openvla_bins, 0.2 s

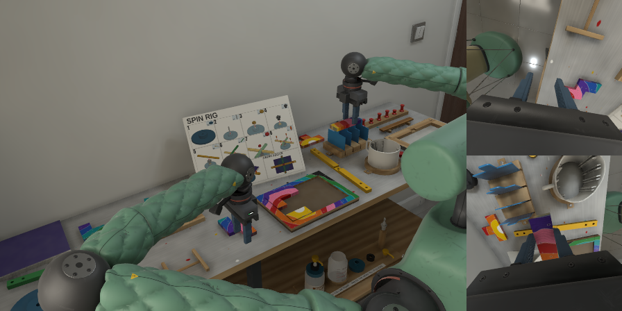R 438 -138 1581, 8 86 50, 49 40 -77, 38. L 25 218 1179, 7 86 50, -50 -40 77, 45. Base. Camera 889, -7 -86 -50

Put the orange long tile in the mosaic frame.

108 150 92 130 127 126 64 128 128 128 128 128 128 102 128 128 128
